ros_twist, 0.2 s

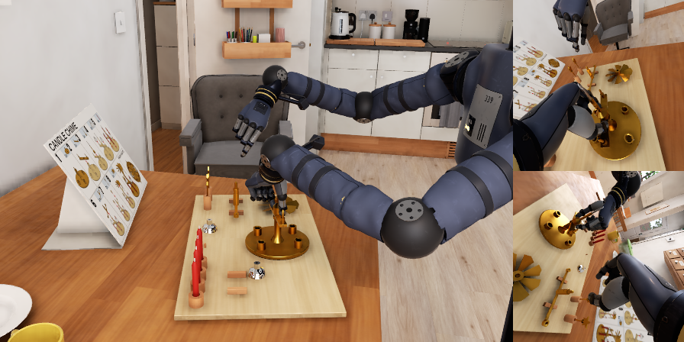R 626 -235 186, 43 3 -90, 9 99 8, 19, tips 15 23 124, 16 70 125, 7 43 75, -10 40 66, -21 39 59. L 544 -35 113, -21 -18 -96, -48 88 -6, 16, tips 15 -25 124, 15 -70 126, 7 -43 70, -10 -41 62, -22 -40 56. Base. Camera 582 1019 592, 1 -94 -35, -100 -1 1

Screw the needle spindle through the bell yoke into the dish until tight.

right_twist: {linear: {x: 0.000, y: 0.000, z: 0.000}, angular: {x: 0.00, y: 0.00, z: 0.00}}
right_gripper: {position: 0.019}
right_thumb: {thumb_x: 0.000, thumb_y: 0.000, thumb_z: 0.000}
right_index: {index_x: 0.000, index_y: 0.000, index_z: 0.000}
right_middle: {middle_x: 0.000, middle_y: 0.000, middle_z: 0.000}
right_ring: {ring_x: 0.000, ring_y: 0.000, ring_z: 0.000}
right_little: {little_x: 0.000, little_y: 0.000, little_z: 0.000}
left_twist: {linear: {x: -0.007, y: 0.005, z: 0.001}, angular: {x: 0.03, y: 0.00, z: 1.57}}
left_gripper: {position: 0.016}
left_thumb: {thumb_x: 0.000, thumb_y: 0.000, thumb_z: 0.000}
left_index: {index_x: 0.000, index_y: 0.000, index_z: 0.000}
left_middle: {middle_x: 0.000, middle_y: 0.000, middle_z: 0.006}
left_ring: {ring_x: 0.000, ring_y: 0.000, ring_z: 0.000}
left_little: {little_x: 0.000, little_y: 0.000, little_z: 0.000}
cmd_vel: {linear: {x: 0.000, y: 0.000}, angular: {z: 0.00}}
